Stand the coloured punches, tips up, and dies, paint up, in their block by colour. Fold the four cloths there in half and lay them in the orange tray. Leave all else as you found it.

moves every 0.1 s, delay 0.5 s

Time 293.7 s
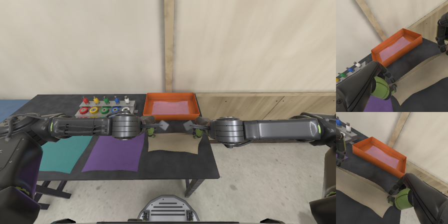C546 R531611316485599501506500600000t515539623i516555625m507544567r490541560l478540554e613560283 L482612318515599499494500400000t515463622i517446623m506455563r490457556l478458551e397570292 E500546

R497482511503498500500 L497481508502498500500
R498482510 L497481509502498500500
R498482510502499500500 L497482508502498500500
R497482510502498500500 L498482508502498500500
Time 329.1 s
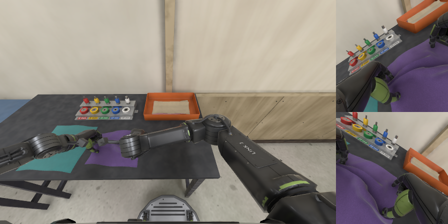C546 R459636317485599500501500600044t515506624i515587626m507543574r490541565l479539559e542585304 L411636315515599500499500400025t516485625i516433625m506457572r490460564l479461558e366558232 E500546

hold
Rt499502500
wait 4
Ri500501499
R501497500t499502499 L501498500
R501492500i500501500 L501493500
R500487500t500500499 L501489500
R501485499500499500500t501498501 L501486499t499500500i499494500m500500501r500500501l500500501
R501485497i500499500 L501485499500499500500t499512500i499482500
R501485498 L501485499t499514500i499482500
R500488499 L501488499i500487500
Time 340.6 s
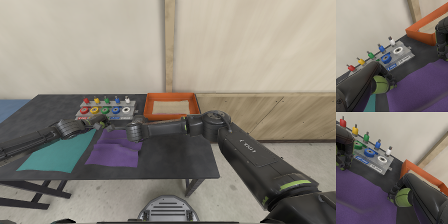C546 R458636342484597518499482598000t514542624i516552626m506545563r490542556l478542551e541581305 L412635344515597518500518402000t515457625i519448626m507455563r490457556l478458551e370569250 E500546

hold
hold
hold
hold
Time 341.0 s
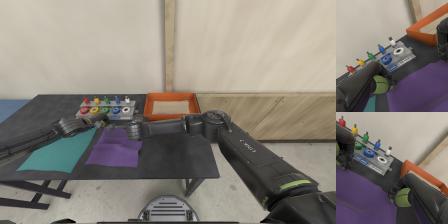C546 R457636343484597518499482598000t514542624i516552626m506545563r490543556l478542551e541581305 L412635345515597518501518402000t515457625i519448626m507455563r490457556l478458551e370569251 E500546

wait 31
R501502502 L500503503
R501502503 L500503505
R501502505 L500503508
R501502506 L500503509
R501502507 L500504510
R501503507 L500504510
R502503507 L500504510
R502503507 L500504510
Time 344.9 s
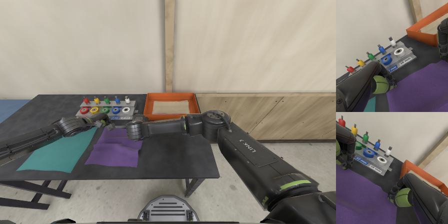C546 R457636344484597518499482598000t514542625i516552626m506545563r490543556l478542551e541581305 L412635347515597518501518402000t515457625i519448626m507455563r490457556l478458551e370570252 E500546

R502503507 L500505511
R501503507 L500505510
R501503506 L500505508
R501504505 L500505507
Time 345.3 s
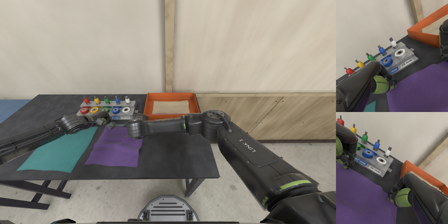C546 R457636346484597518499482598000t514542625i517552626m506545563r490543556l478542551e541581305 L412635350515597518501518402000t515458625i519448626m507455563r490457556l478458551e371571255 E500546

R502504504
hold
hold
hold
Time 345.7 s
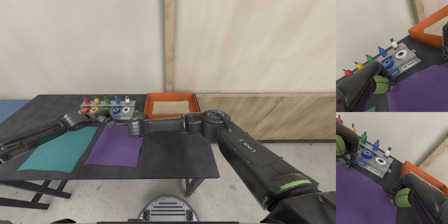C546 R457636348484597518499482598000t515542625i517552626m506545563r490543556l478542551e540581305 L412635354515597518501518402000t515458626i519448626m507455563r490457556l478458551e372572257 E500546

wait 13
R502503503 L500504503
R502497502 L500498501
R502491500 L500492498
R500487495 L500488493
R501486489 L501488487
R502489484 L501490482
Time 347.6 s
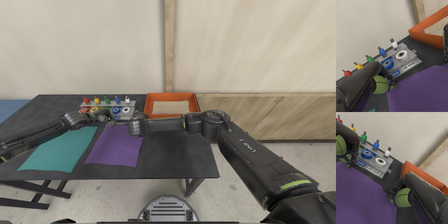C546 R457636348484597518499482598000t515542625i517552626m506545563r490543556l478542551e540581305 L412635354515597518501518402000t515458626i519448626m507455563r490457556l478458551e372572258 E500546

R501492484 L501493482
R501496490t501505498i501495498 L501496490t501497498i498504498m500500502r500501502l501501502
Rm500500502r500500502l501499502 L501499497t500498498i498503499m500501505r500502504l501501504
Rt501504498i501496499m500499503r500499503l501499503 Lt500497498m500501506r500502505l501502504
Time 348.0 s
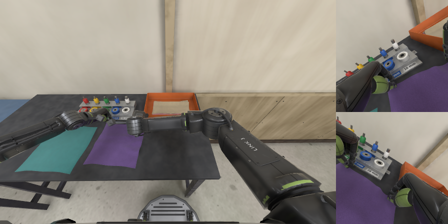C546 R458632345484597518499482598000t514542625i517552626m506545563r490543556l478542551e542578304 L412632350515597518501518402000t515457625i519448626m507455563r490457556l478458551e371570253 E500546

Rm500499504r500499503l501499503 L501499499t501495498i501506498l500501503
Rr500499502l500499502 Lt501495498
Rm500500502 Li501505498
Rr500500501
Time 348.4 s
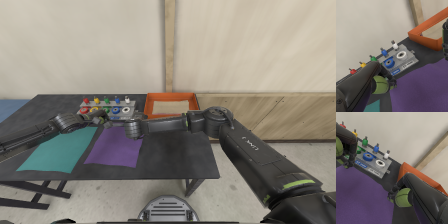C546 R458630341484597518499482598000t514542624i517552626m506545563r490543556l478542551e542578305 L412630347515597518501518402000t515458625i517447626m507456565r490458558l479459553e370568250 E500546

R500498499 L500499498m500500499l501500499
Rl501500501
Rt501504498 Lr500500499
Lt500496499i500504499
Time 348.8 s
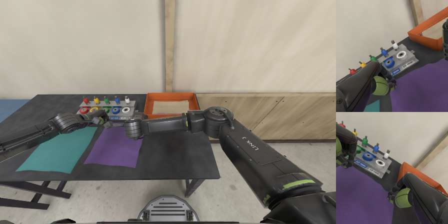C546 R458630341484597518499482598000t515541624i517552626m506544567r490541560l478540554e542578305 L412630346515597518501518402000t514458624i518448626m507456569r490459561l478460556e370568250 E500546

Ri501497499
R502499497t500500499i500501500m500500501r500500501 L501498498t500500499i500501500m500500501r500500501l500500501
R502499495499501500500t500485502i499516503m500500503r500500502l500500502 L501498495499501500500t500515501i499485502m500500503r500500502l500500502
R501499492498501500500t500469501i498534502m500500506r500498504 L501498492t501530501i499470502m500500505r500501505
R501499490497501500500t500466500i498535501r500499504 L501498490498501500500t501535500i499468500m500500505r500501505l500500502
R501499488497501500500i499525499m500500504r500499503l500500502 L500498488497501500500i499476498r500501503l500500502
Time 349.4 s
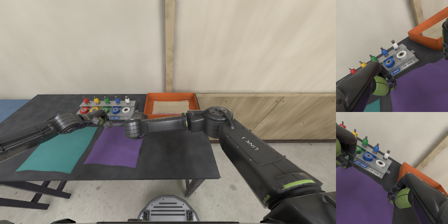C546 R458630341484597518499482598000t515541624i517552626m506544568r490542560l479540555e542578305 L412631346515597518501518402000t514458624i517447626m507456568r490459560l479460555e370568250 E500546

R501498488497501500500i499517497r500500502 L500498488497502501500
R501498488497501500500i499512497 L500498488497502500500l500500502
R502499489497502500500t500499500i499509497l500499501e498505498 L500497489497501500500t500501500
R502499488497502500500t500501500i499506498 L500497489497501500500
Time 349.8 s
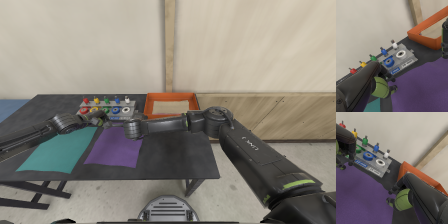C546 R458630339485598516500484599022t515521626i516571629m506544572r490540563l478540557e542578305 L412630344515597516500517401021t514478626i516428628m507457572r490460564l479460557e369567248 E500546

R501499488497501500500i500505498 L501498488497501500500t500499500i500501499
R501498489498501500500i500504498l501500501 L501498488497501501500
R501498488498501500500i500504498 L500498488497501501500
R501499488497501500500i500504498 L500498488497502500500
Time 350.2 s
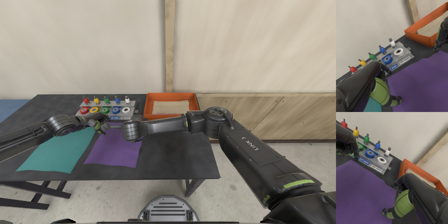C546 R458630334485598512502488599047t515504624i515588628m506544574r490540566l478540558e542579305 L411630339515598511498512401047t515496624i515411626m507456574r490460566l478460559e369565245 E500546

R501499488497501500500i500505498 L500498488497502500500
R502498489497501501500i500505498 L500498489497501500500
R502499488497501500500i500505498 L500498489497501500500
R502500489497501500500i499504498 L501499489
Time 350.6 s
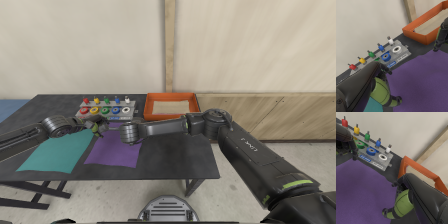C546 R458630329485599508504492600047t515505624i515589628m506544574r490540566l479539559e541580305 L411630334515599507496508400046t515495624i515412625m507456574r490460566l478460559e368563243 E500546

R501501489498501500500i499504498 L501501489498501500500
R501503491498501500500i500504498 L500503489
R500506491i500505498 L501505490
R501506493i500505498 L501505492
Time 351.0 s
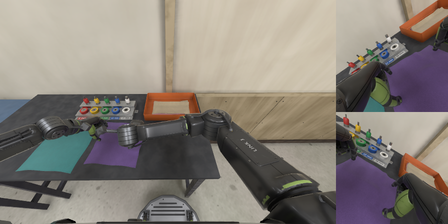C546 R459630325485599504506497600047t515505624i515589628m506544574r490540566l479539560e541580304 L411630329515599502494503400046t515495624i515412625m507456574r490460566l478460559e367562240 E500546

R501504494i500505498 L501504494
R501502497i500504498 L501502496
Ri500504498 L501501498
Ri500504498
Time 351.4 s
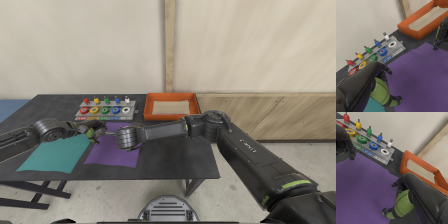C546 R458632320485599501507500600047t515505624i515589628m506544574r490540566l479539560e540582304 L411631325515599500493501400046t515495624i515412625m507456574r490460566l478460559e367560238 E500546

R501499499i500504498
Ri500505498
Ri499505498
hold
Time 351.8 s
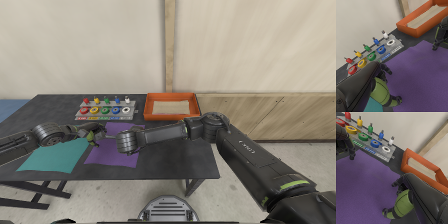C546 R458633319485599501507500600047t515505624i515589628m506544574r490540566l479539560e540583304 L411633323515599500493501400046t515495624i515412625m507456574r490460566l478460559e367560237 E500546

R501499500i500504498 L501499500
Ri500504498
Ri500504498
Ri500504498
Ri500504498
Ri500505498
Ri500505498
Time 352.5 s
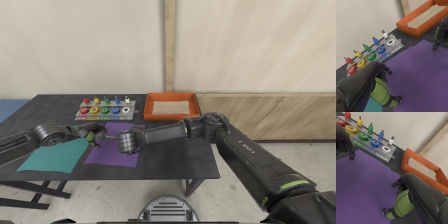C546 R458633319485599501507500600047t515505624i515589628m506544574r490540566l479539560e540583303 L411633323515599500493501400046t515495624i515412625m507456574r490460566l478460559e367560237 E500546

Ri500505498
Ri499504498
Ri499504498
Ri500504498
Ri500504498
Ri500505498
Ri500505498
Ri500505498
Ri500504498
Ri500504498
Ri500504498
Ri500504498
Ri499504498
Ri499504498
Ri500505498
Ri500505498
Ri500505498
Ri500504498
Ri500504498
Ri500504498
Ri500504498
Ri500505498
Ri500505498
Ri499505498
Ri499504498
Ri499504498
Ri500504498
Ri500504498
Ri500504498
Ri500504498
Ri500505498
Ri500505498
Ri500505498
Ri500504498
Ri500504498
Ri500504498
Ri500504498
Ri500504498
Ri499504498
R501497499i499505498
R501494499i500505498
R501492499i500505498
R500492499i500504498
R500493499i500504498
Ri500504498
Ri500504498
Ri500504498
